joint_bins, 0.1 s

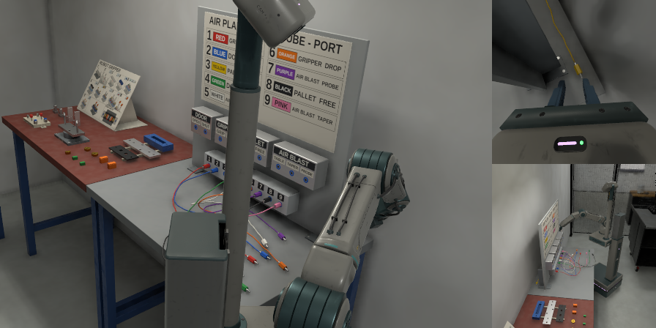R joints -61 61 -7 66 59 42 -93, 369 678 917, -21 58 -78, 94 34 0, 34. Torso joints 574. Base. Camera -142 -636 1686, 9 91 -40, 99 -6 8

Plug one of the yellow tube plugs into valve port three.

130 131 134 128 137 117 124 78 128 128 128 128
